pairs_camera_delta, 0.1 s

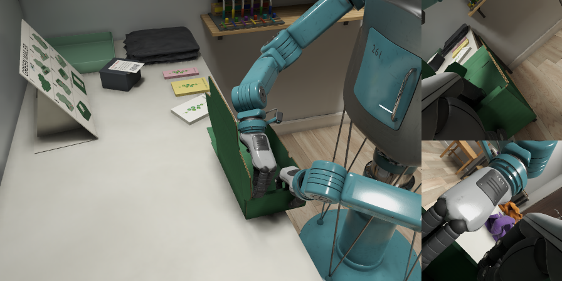R 112 119 867, -9 90 42, 23 43 -87, 0, tips 14 40 124, 21 50 125, 4 51 124. L 194 149 913, -3 72 69, 32 66 -68, 11, tips 16 -37 122, 22 -62 124, 5 -64 122. Base. Camera 722, -1 -78 -62

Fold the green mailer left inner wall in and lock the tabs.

R: position x=-2 y=+12 z=+20 rotation rx=+2.0 ry=+0.6 rz=-0.3 grip=+1 thumb thumb_x=+1 thumb_y=+6 thumb_z=-2 index index_x=+0 index_y=-5 index_z=-2 middle middle_x=+0 middle_y=-3 middle_z=+0 | L: position x=-6 y=-27 z=-19 rotation rx=-8.0 ry=-0.3 rz=-1.4 grip=+2 thumb thumb_x=+0 thumb_y=+3 thumb_z=+0 index index_x=+0 index_y=-1 index_z=+0 middle middle_x=-1 middle_y=-1 middle_z=+0 | base forward=+0 left=+0 turn_left=+0.0
